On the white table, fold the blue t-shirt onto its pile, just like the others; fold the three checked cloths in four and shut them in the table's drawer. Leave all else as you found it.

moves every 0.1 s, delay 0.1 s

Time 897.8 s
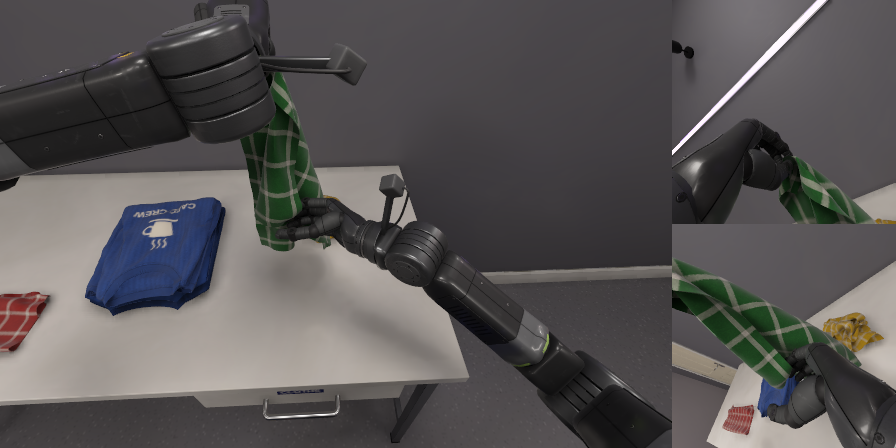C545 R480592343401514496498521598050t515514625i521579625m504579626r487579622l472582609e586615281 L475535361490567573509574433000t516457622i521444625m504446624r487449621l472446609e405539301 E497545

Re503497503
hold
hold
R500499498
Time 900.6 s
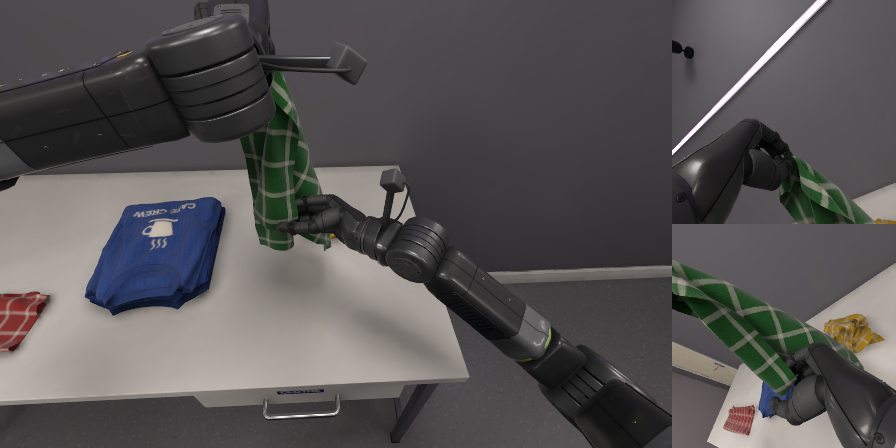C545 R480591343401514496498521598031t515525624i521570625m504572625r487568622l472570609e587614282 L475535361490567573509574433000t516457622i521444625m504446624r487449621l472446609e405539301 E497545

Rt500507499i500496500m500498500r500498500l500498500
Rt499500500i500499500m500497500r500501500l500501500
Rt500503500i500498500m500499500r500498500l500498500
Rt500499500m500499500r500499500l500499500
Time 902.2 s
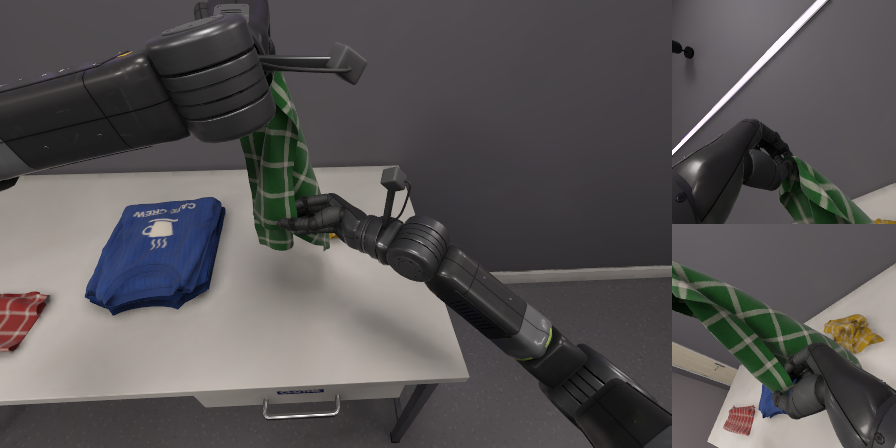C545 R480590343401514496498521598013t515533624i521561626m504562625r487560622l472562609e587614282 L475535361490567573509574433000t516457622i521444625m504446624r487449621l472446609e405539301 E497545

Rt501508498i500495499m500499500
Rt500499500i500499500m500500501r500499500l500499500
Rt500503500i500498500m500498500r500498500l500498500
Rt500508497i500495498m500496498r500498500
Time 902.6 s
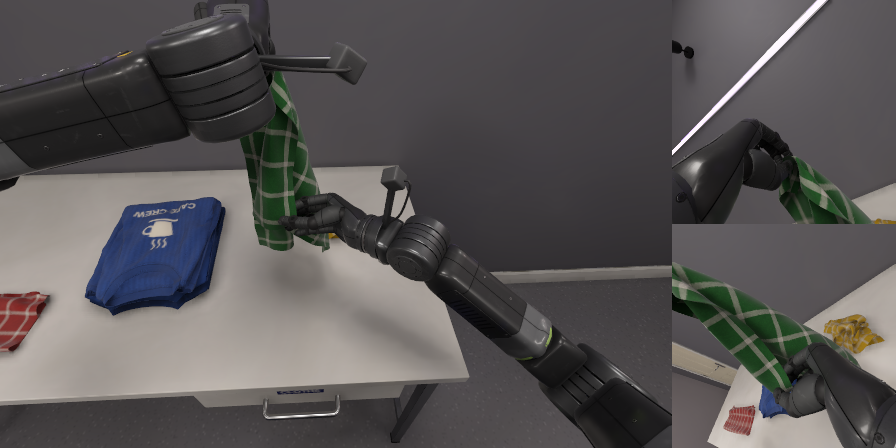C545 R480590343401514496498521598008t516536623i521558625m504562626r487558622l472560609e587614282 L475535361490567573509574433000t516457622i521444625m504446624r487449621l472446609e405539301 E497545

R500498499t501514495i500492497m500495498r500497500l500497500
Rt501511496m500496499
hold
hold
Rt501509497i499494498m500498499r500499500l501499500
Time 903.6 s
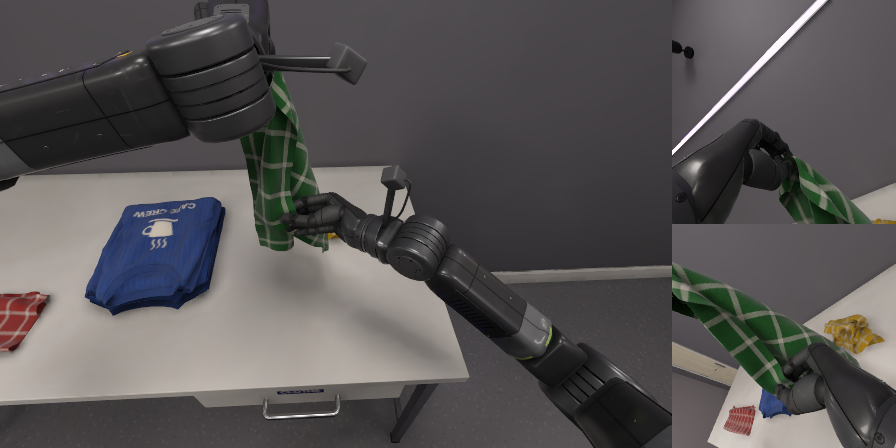C545 R480590343401514496498521598000t516543622i521556625m504556623r487553622l473555609e587614282 L475535361490567573509574433000t516457622i521444625m504446624r487449621l472446609e405539301 E497545

Rr500499500
hold
Rl500499500
Rt502509497
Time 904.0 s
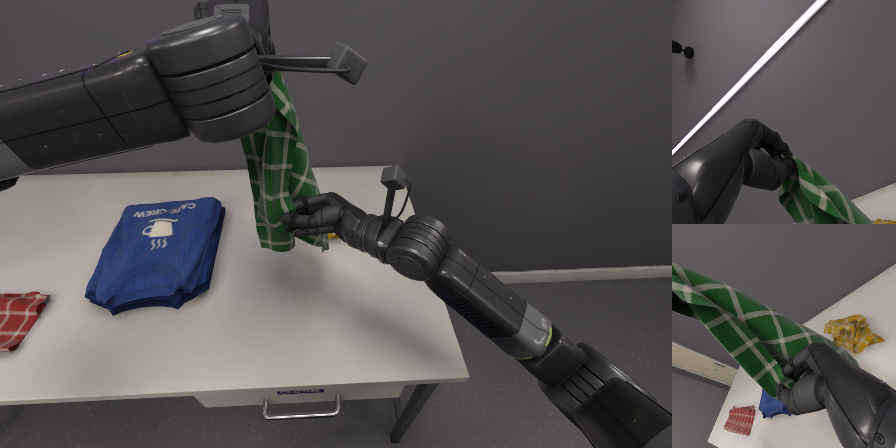C545 R480590343401514496498521598000t515544621i520555625m504555624r487552622l473555609e587614282 L475535361490567573509574433000t516457622i521444625m504446624r487449621l472446609e405539301 E497545

hold
hold
Ri500491497m500498499r500499500
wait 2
Rt501510496l500499500
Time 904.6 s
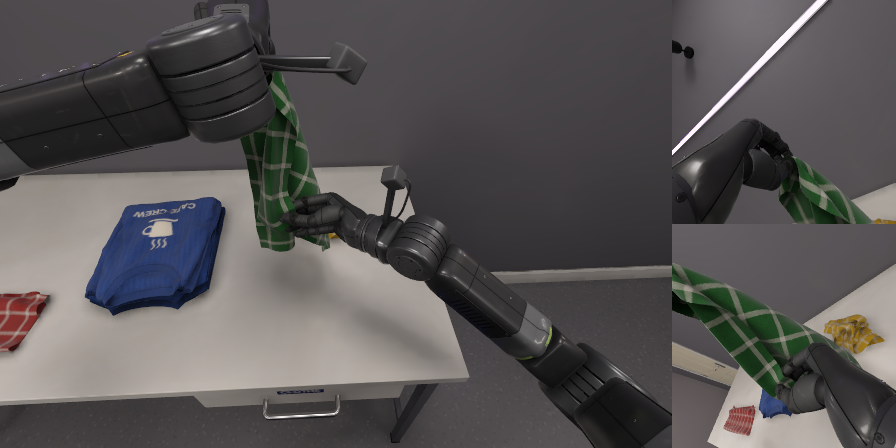C545 R480590343401514496498521598000t515544622i521555625m504555624r487551622l472554609e587614282 L475535361490567573509574433000t516457622i521444625m504446624r487449621l472446609e405539301 E497545

hold
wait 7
R508495497503500496500 L498500496500501500500
R515492495507501492500 L497500493500503500500e492499495
R519490493509501489500 L495501492500504500500
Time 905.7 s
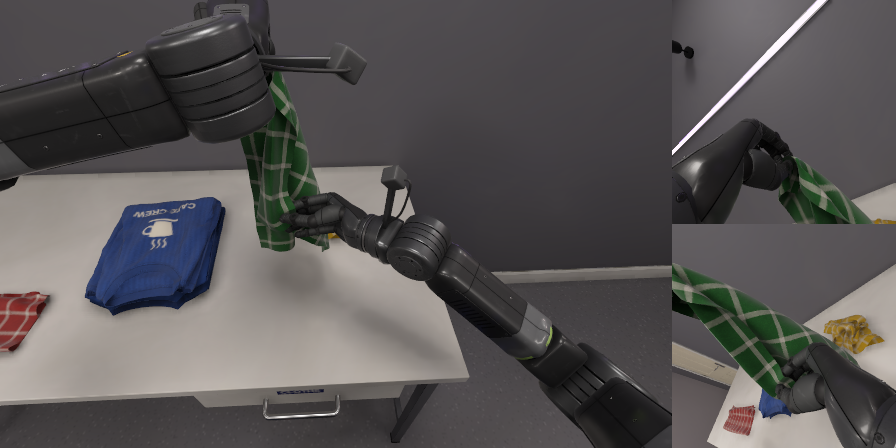C545 R481589343401515496499520598000t515544622i521555625m504555624r487551622l472553609e588613282 L475535361491567573509574433000t516457622i521444625m504446624r487449621l472446609e405539301 E497545

R519491493509501489500 L495501492500504500500
R519491493509501490500 L495502492499504500500
R519491494509501490500 L495501493499504500500
R518491494509502490500 L495501493500504500500
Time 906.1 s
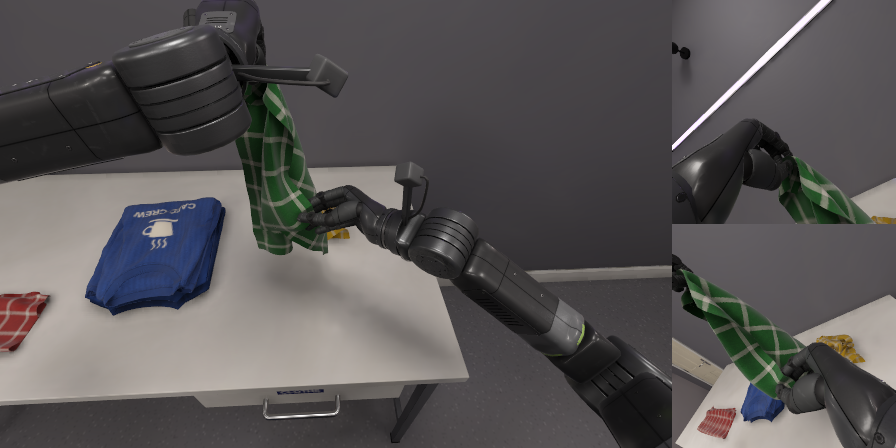C545 R489587341405530500502507600000t515544622i521555625m504555624r487551622l472553609e595608283 L474536358495568574505574433000t516457622i521444625m504446624r487449621l472446609e400540298 E497545

R518490493509502490500 L495501493500504500500
R517490493509501490500 L495501492500503500500
R517490494509501490500 L495501492499503500500
R516490495509501490500 L495503492499504500500
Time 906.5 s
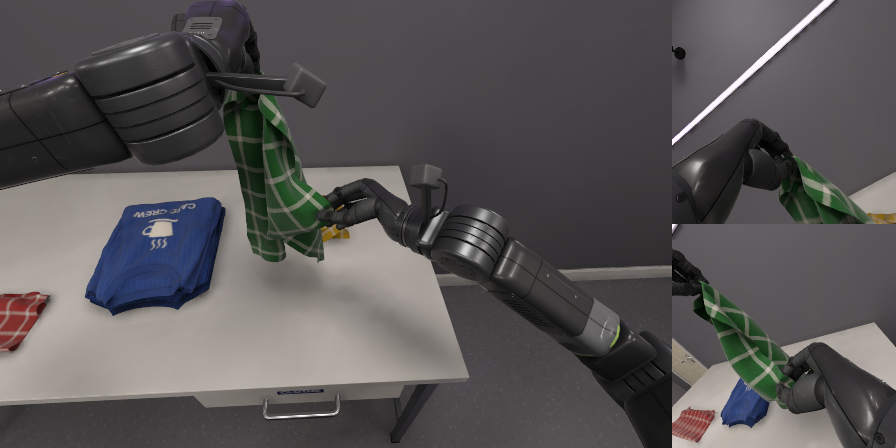C545 R496584339410543507505494600000t515544622i521555625m504555624r487551622l472553609e602603282 L472537356499568574501574432000t516457622i521444625m504446624r487449621l472446609e396541295 E497545

R514489496508501490500 L495503492499504500500
R513488496509501489500 L496504491500504500500
R512488497509501490500 L496503491500503500500
R512488497509501490500 L496503491500503500500
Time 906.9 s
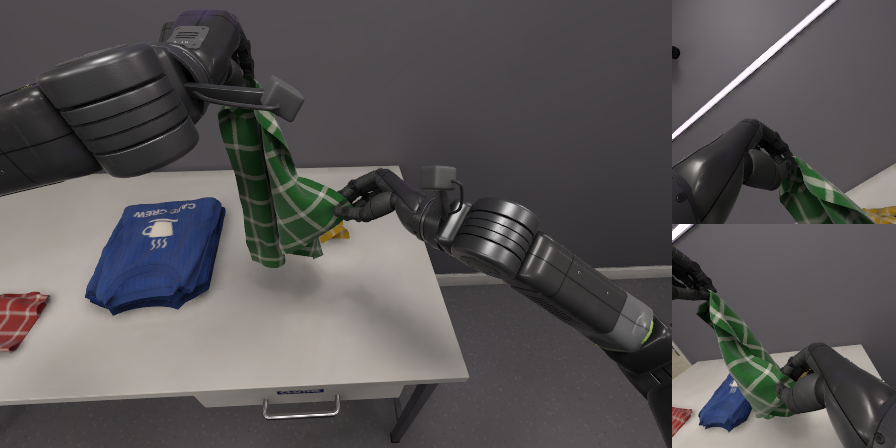C545 R503580338417554515505481598000t515544622i521555625m504555624r487551622l472553609e606598283 L470539353502569573498573431000t516457622i521444625m504446624r487449621l472446609e391543292 E497545

R512487498509501490500 L496503491500503500500
R512488497509501490500 L496504491500504500500
R512488497508502490500i499491497 L496504491499504500500
R512488497508502490500 L496503491499503500500
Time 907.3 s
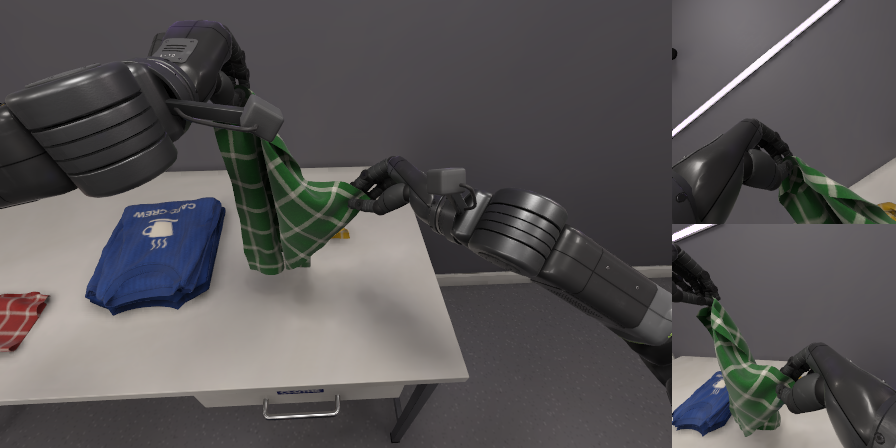C545 R508576337426563523503468595000t515544622i521555625m504555624r487551622l472553609e610592284 L469541350506569573494573432000t516457622i521444625m504446624r487449621l472446609e388545289 E497545

R512488498509501490500 L496503491500503500500
R511488498509501490500e509484501 L496503491500503500500e490501489
R511488498509501490500 L497504491500504500500e489500488
R511486498509501490500 L496504491499503500500e490500489
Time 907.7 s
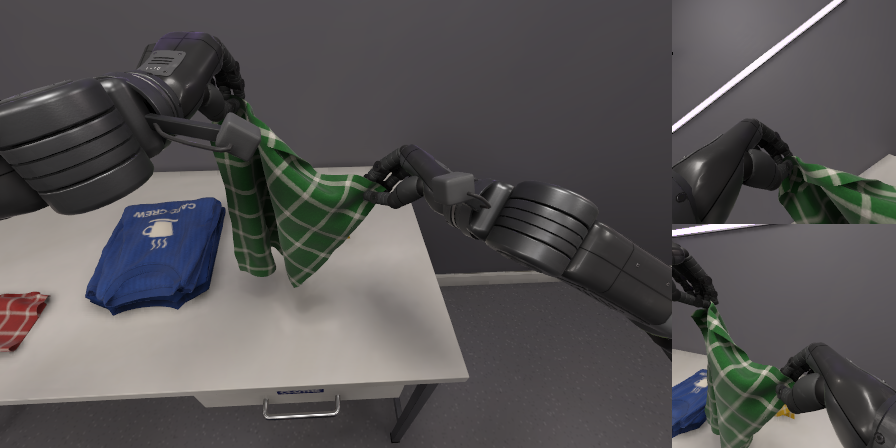C545 R513572337436570533499457590000t515544622i521555625m504555624r487551622l472553609e613587285 L467543347509569572491572431000t516457622i521444625m504446624r487449621l472446609e384546285 E497545

R510486498509501489500 L497504491499503500500e491504491
R508484498509502489500 L497504491500503500500
R506484499508502490500 L498505491500503500500
R506482499509501490500 L498504491500503500500
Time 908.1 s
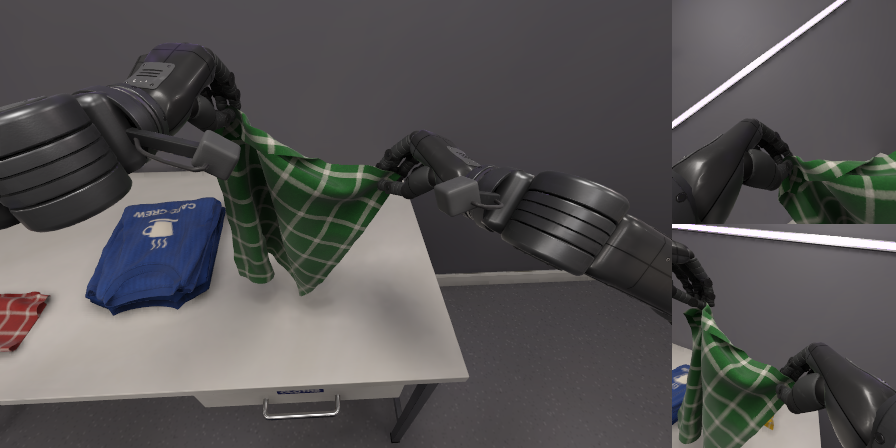C545 R518566337448574543494446584000t515544622i521555625m504555624r487551622l472553609e615581286 L466544343512570571488572431000t516457622i521444625m504446624r487449621l472446609e380547281 E497545

R506482499509501490500 L498504491499503500500
R506482499509501490500 L498504491499503500500
R505482499509501490500 L499505491499503500500
R506482500509501490500 L499505491500503500500
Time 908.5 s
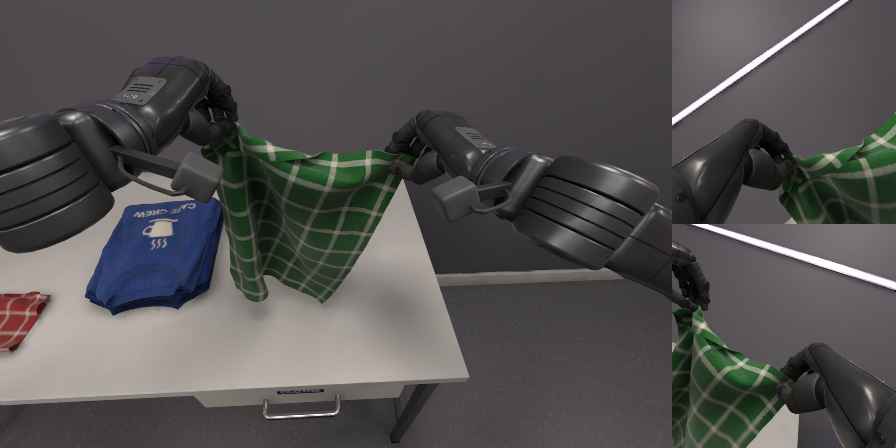C545 R521559338459574553487438577000t515544622i521555625m504555624r487551622l472553609e615575289 L465547340515570570485571431000t516457622i521444625m504446624r487449621l472446609e378548278 E497545

R506483500508502490500 L498505491500502500500
R506483501508502490500 L498504492500502500500
R505483500508501490500 L498504493499503500500
R503489500506500494500
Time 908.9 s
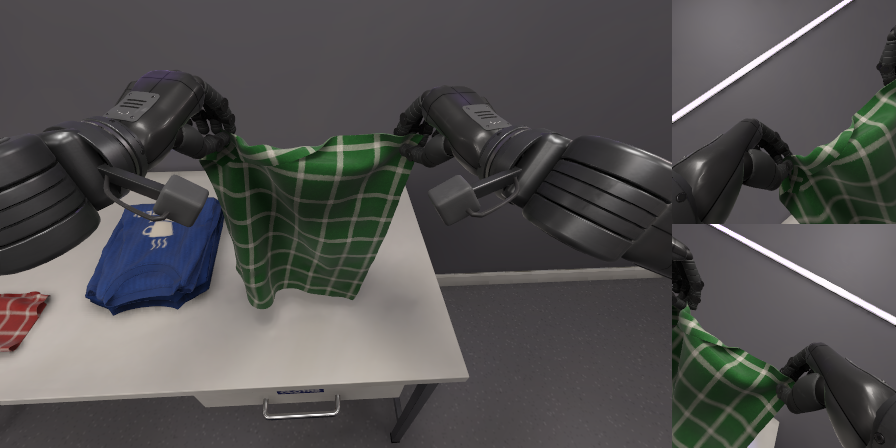C545 R524553339471572562479431570000t515544622i521555625m504555624r487551622l472553609e614570291 L465549337517570569483571432000t516457622i521444625m504446624r487449621l472446609e375550274 E497545

R501495499
L501499499
R501499499500500500500
hold
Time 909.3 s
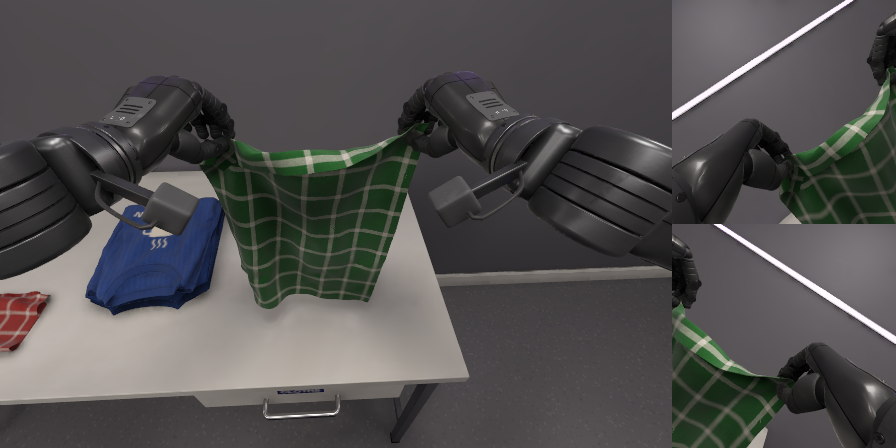C545 R525550339474571566475429566000t515544622i521555625m504555624r487551622l472553609e614569292 L465550336519571568481571432000t516457622i521444625m504446624r487449621l472446609e374550273 E497545

hold
hold
hold
hold
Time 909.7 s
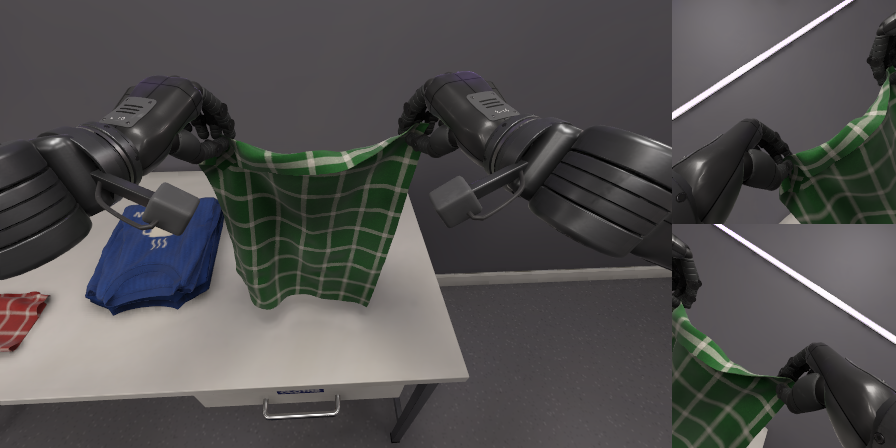C545 R525550339475571566475429566000t515544622i521555625m504555624r487551622l472553609e614568292 L465550336519571568481570432000t516457622i521444625m504446624r487449621l472446609e374550273 E497545

hold
hold
hold
B495495500
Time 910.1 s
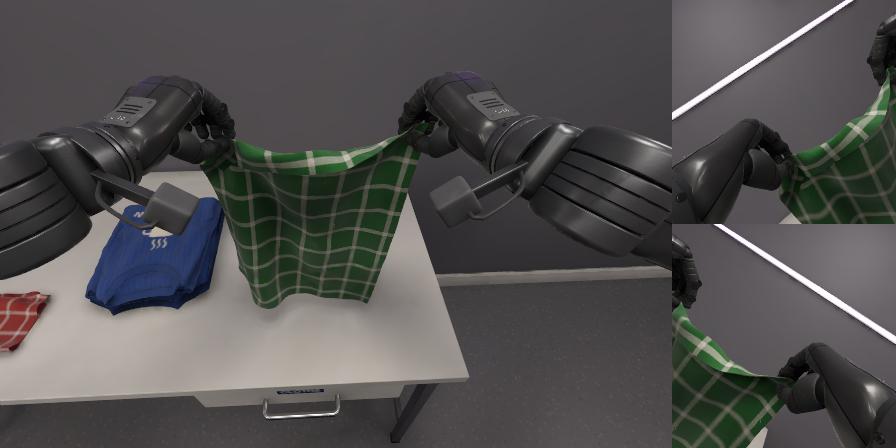C545 R525550339475571566475429566000t515544622i521555625m504555624r487551622l472553609e614568292 L465550336519571568481571432000t516457622i521444625m504446624r487449621l472446609e374550273 E497545

B485485499
B473474499
L507496492501500501500t501492497 B465466499
L508496492 B461462499
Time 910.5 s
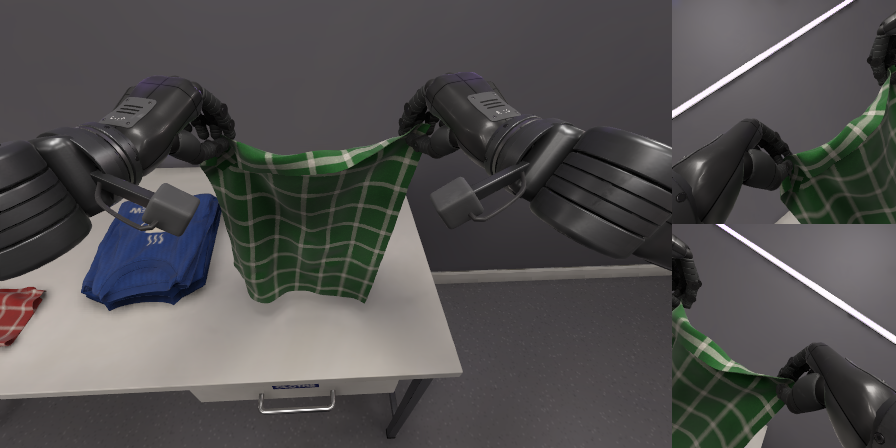C545 R525550338475571566475430567000t515544622i521555625m504555624r487551622l472553609e617568289 L465550335519571567482570431000t516457622i521444625m504446624r487449621l472446609e377550271 E497545

B463463498
B470470499
B481482499
hold
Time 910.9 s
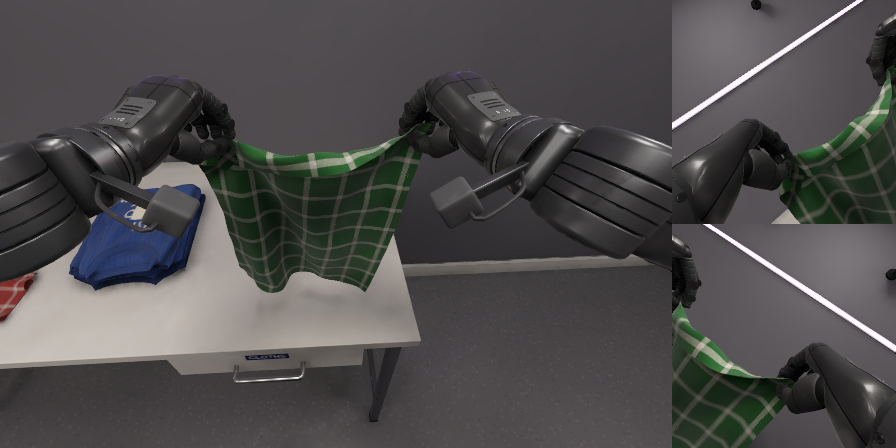C544 R524550339474570566476429566000t515544622i521555625m504555624r487551622l472553609e612569294 L464549336518570569481571432000t516457622i521444625m504446624r487449621l472446609e372550275 E497545

R491501507
hold
hold
hold
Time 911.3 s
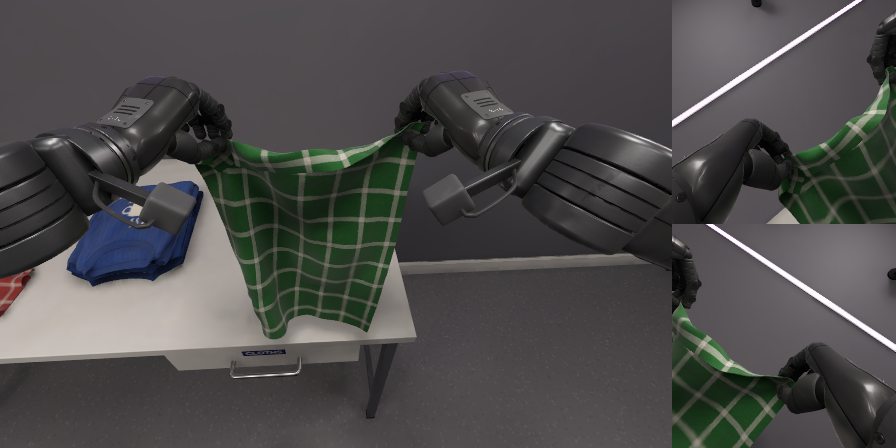C545 R524550339475571566475430566000t515544622i521555625m504555624r487551622l472553609e614569292 L464550336519571568482570431000t516457622i521444625m504446624r487449621l472446609e375551272 E497545

hold
hold
hold
hold
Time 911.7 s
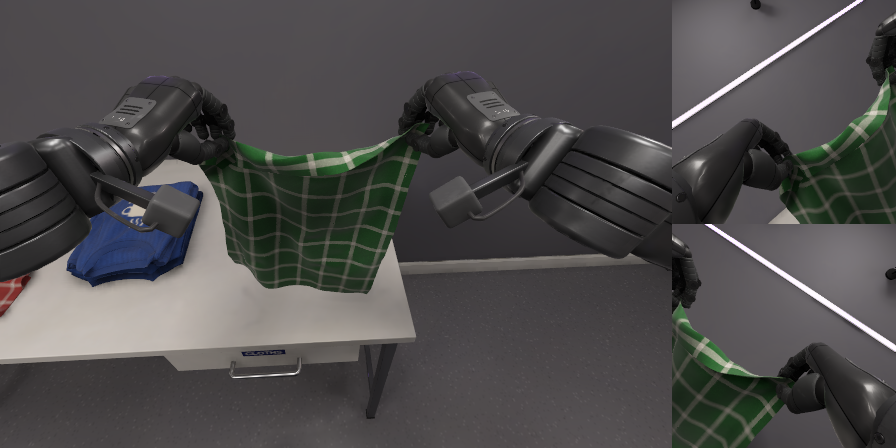C545 R525550339474570566475429566000t515544622i521555625m504555624r487551622l472553609e614569292 L465550336519571568481571432000t516457622i521444625m504446624r487449621l472446609e374550273 E497545

hold
hold
R501500501500501500500 L500500500499498500500
R502501503499502500500 L499500502498495501500
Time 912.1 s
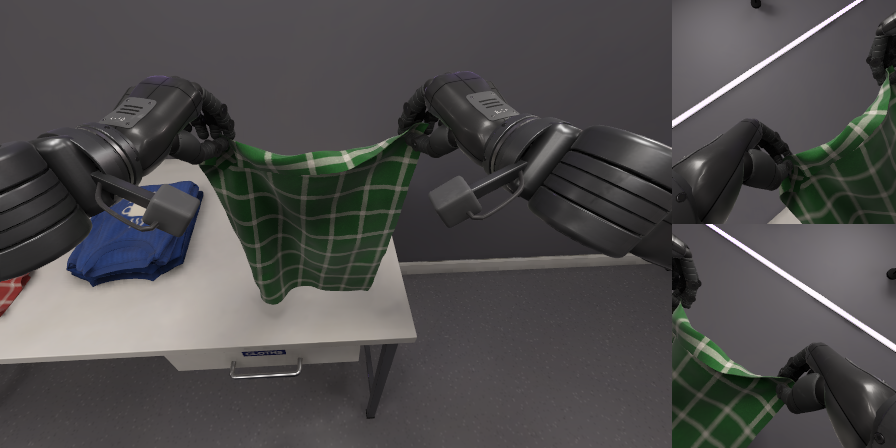C545 R525550339475571566475429566000t515544622i521555625m504555624r487551622l472553609e615569291 L465550336519571568481571432000t516457622i521444625m504446624r487449621l472446609e374550273 E497545

R501501504498503499500 L498501504497494501500
R501501505498503499500 L498501505496493501500
R500501505499503499500 L497501505496493500500
R501502505499503500500 L498501505497494500500
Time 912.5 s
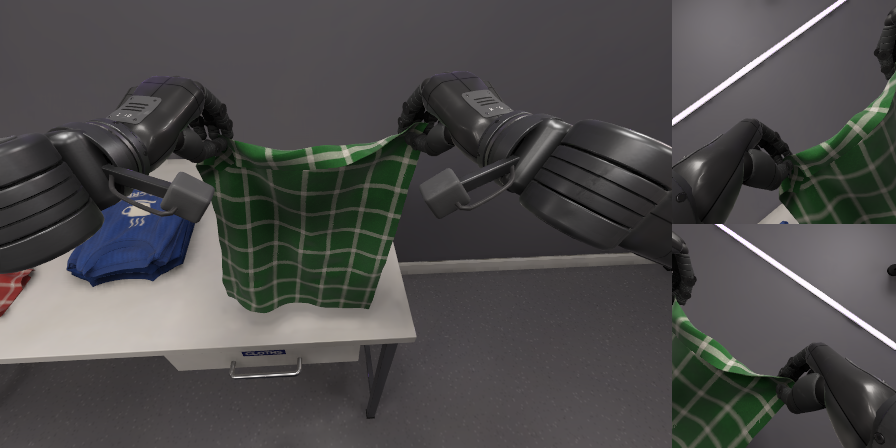C545 R525551341477572565477431568000t515544622i521555625m504555624r487551622l472553609e613568293 L463551338513574566486568428000t516456622i521444625m504446624r487449621l472446609e377549277 E497545

R501501504499503500500 L498501504497494501500
R500501504499503499500 L498501504497494501500
R500501504499503499500 L497501504497494501500
R501501504499503499500 L497501504497494500500
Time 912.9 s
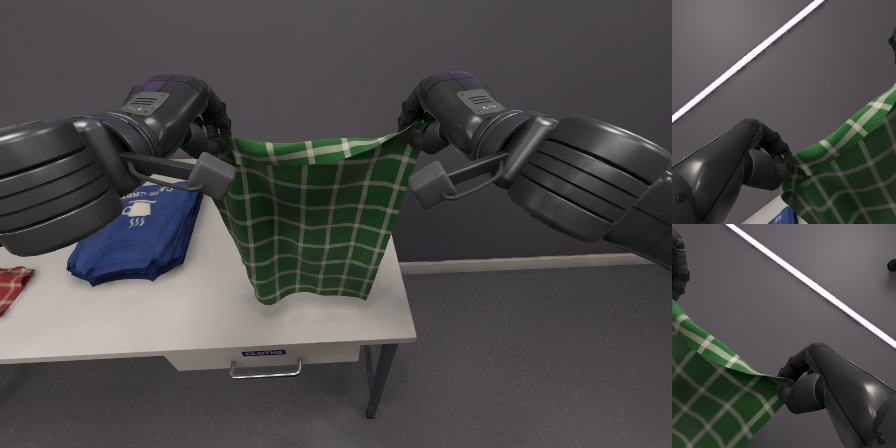C545 R525552343481573565479432570000t515544622i521555625m504555624r487551622l472553609e611569295 L462552340507577564492564424000t516456622i521444625m504446624r487449621l472446609e380548281 E497545

R501500502 L498500502498496500500
hold
hold
hold
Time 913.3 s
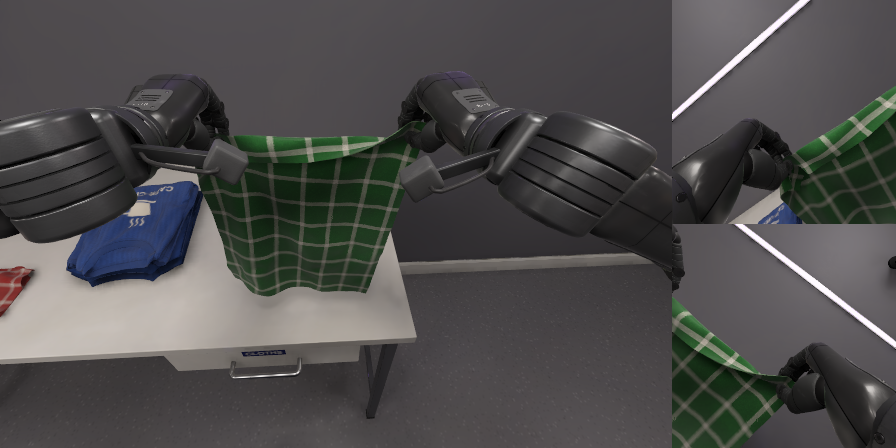C545 R526552344483574565481433572000t515544622i521555625m504555624r487551622l472553609e610568296 L461552341503579562496562421000t516456622i521444625m504446624r487449621l472446609e382547283 E497545

hold
hold
hold
hold
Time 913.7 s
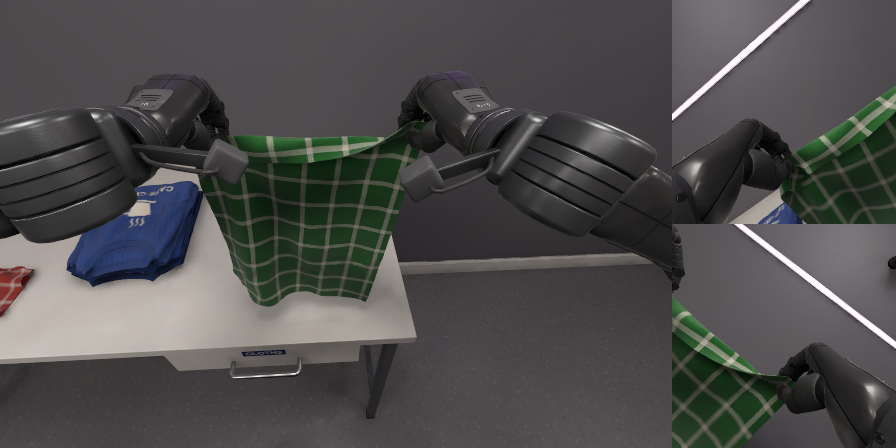C545 R526552344483574565481433572000t515544622i521555625m504555624r487551622l472553609e610568296 L461552341503579562496562421000t516456622i521444625m504446624r487449621l472446609e382547283 E497545

hold
hold
hold
hold
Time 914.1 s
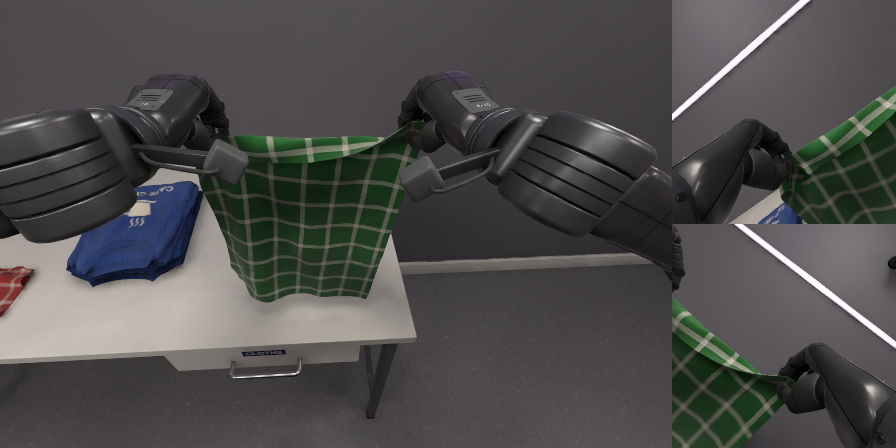C545 R526552344483574565481433572000t515544622i521555625m504555624r487551622l472553609e610569296 L461552341503579562496562421000t516456622i521444625m504446624r487449621l472446609e382547283 E497545

hold
hold
hold
hold
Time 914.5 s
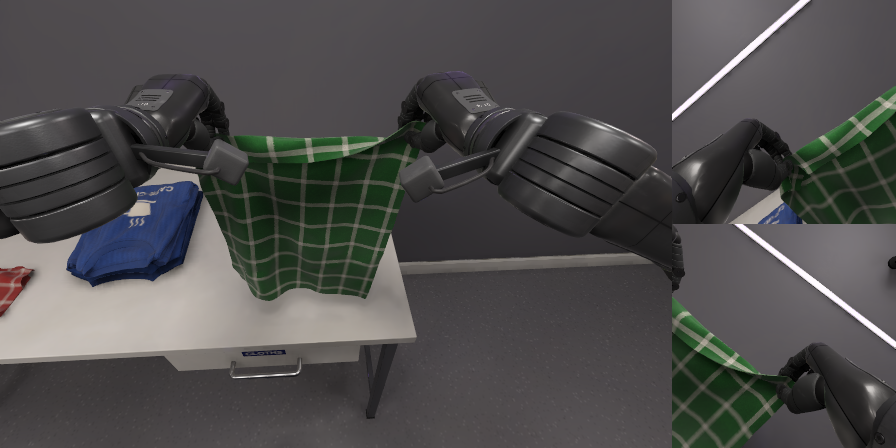C545 R526552344483574565481433572000t515544622i521555625m504555624r487551622l472553609e610569296 L461552341503579562496562421000t516456622i521444625m504446624r487449621l472446609e382547283 E497545

hold
hold
hold
hold
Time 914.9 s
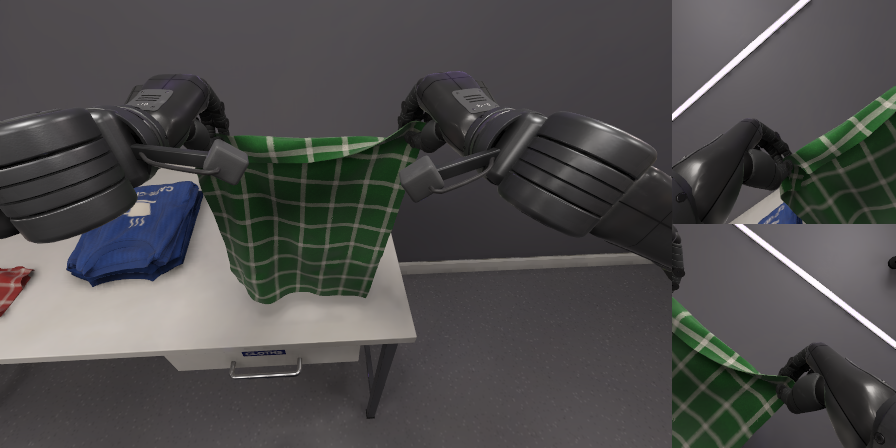C545 R526552344483574565481433572000t515544622i521555625m504555624r487551622l472553609e610568296 L461552341503579562496562421000t516456622i521444625m504446624r487449621l472446609e382547283 E497545

hold
hold
hold
B496500500
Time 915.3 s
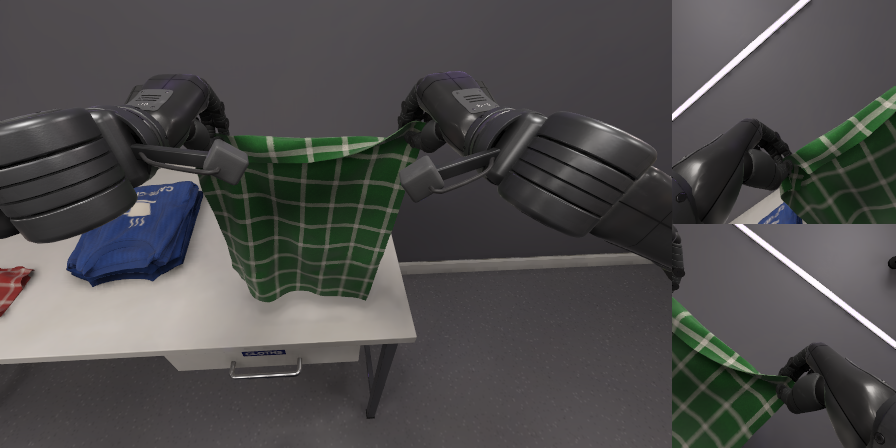C545 R526552344483574565481433572000t515544622i521555625m504555624r487551622l472553609e610568296 L461552341503579562496562421000t516456622i521444625m504446624r487449621l472446609e382547283 E497545

B485500501
R500499497 B469499502
B457499502
B450499503
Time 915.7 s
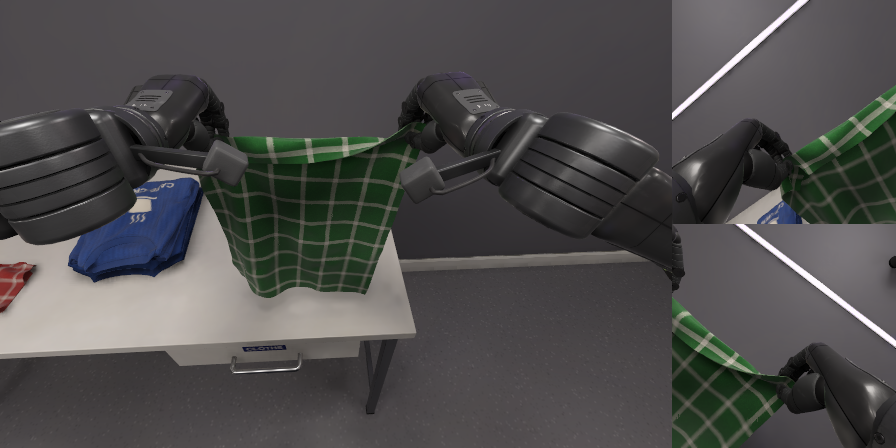C545 R526553343483575564480434572000t515544622i521555625m504555624r487551622l472553609e610568293 L461553340503579561496561421000t516456622i521444625m504446624r487449621l472446609e382547279 E497545

B451499503
L500500502 B459499502
B473500501
hold
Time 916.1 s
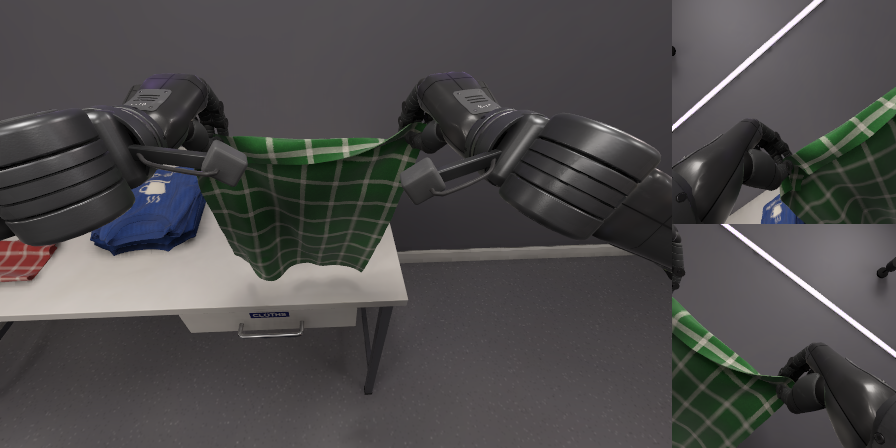C544 R525552345483574566481432571000t515544622i521555625m504555624r487551622l472553609e610569299 L461551341503578562496562422000t516456622i521444625m504446624r487449621l472446609e382547286 E497545

hold
hold
hold
hold
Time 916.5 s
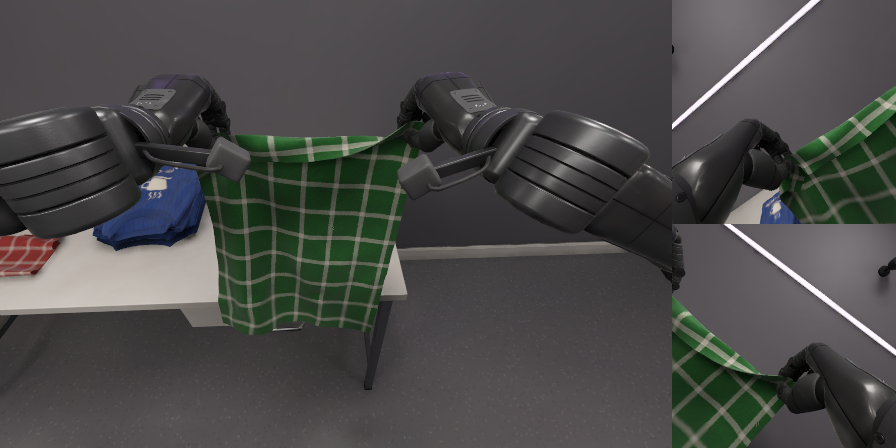C545 R525553345483575564481433572000t515544622i521555625m504555624r487551622l472553609e610569295 L461553342503579561496561421000t516456622i521444625m504446624r487449621l472446609e382547282 E497545

hold
hold
hold
hold
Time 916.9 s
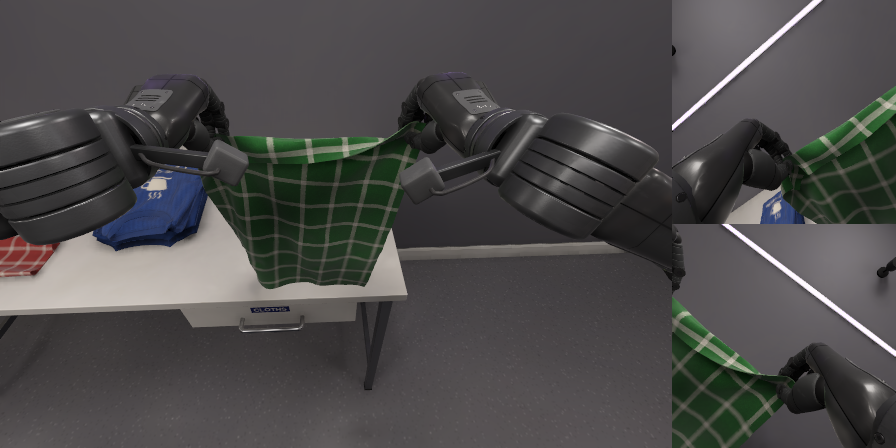C545 R526552344483574565481433571000t515544622i521555625m504555624r487551622l472553609e610569297 L461552341503578562496562422000t516456622i521444625m504446624r487449621l472446609e382547284 E497545

hold
hold
R501503499500501500500 L500505499
R501508500 L501512501
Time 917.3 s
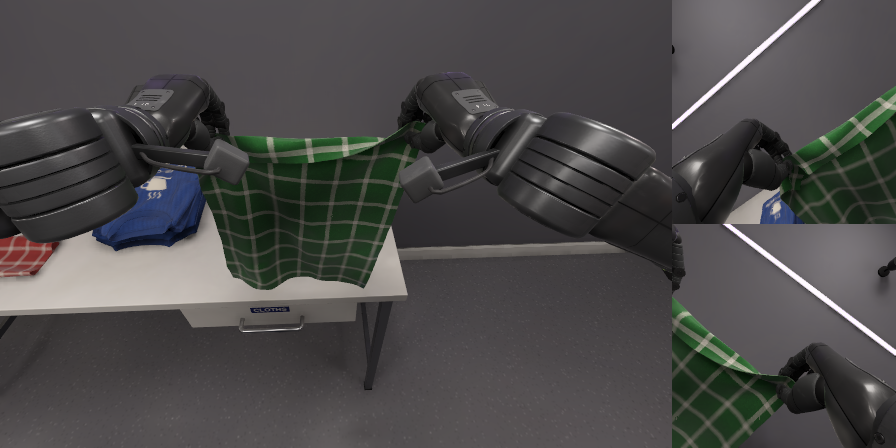C545 R525553344483574565481433572000t515544622i521555625m504555624r487551622l472553609e610569296 L461552341503579562496562421000t516456622i521444625m504446624r487449621l472446609e382547283 E497545

R501511501500501500500 L501517503
R501511503500502500500 L501517503500501500500
R501511503 L501517503
R500511503500502500500 L501517503
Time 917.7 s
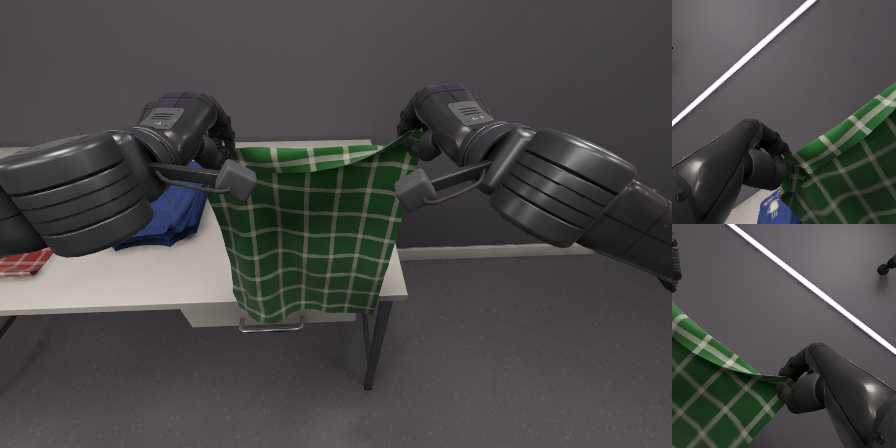C545 R526557345484574565482433572000t515544622i521555625m504555624r487551622l472553609e610571295 L462558342503579562496562421000t516456622i521444625m504446624r487449621l472446609e381551283 E497545

R501511504 L500516505
R500511507500501500500 L500515508
R500511512500501500500 L500514513
R500512516 L500513517e500506501
